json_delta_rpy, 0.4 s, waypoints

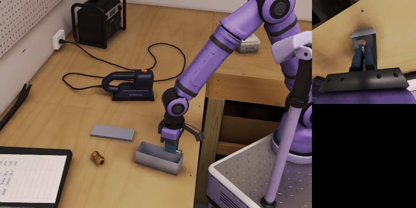R 414 401 89, -1 0 -100, -53 85 1, 8. Camera -393 1103 986, 66 -51 -56, -59 -81 5

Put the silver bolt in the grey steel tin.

{"arm": {"position": {"x": -1.9, "y": 6.5, "z": -42.9}, "rotation": {"roll": 0.0, "pitch": 0.1, "yaw": -0.5}, "grip": 0.01}}
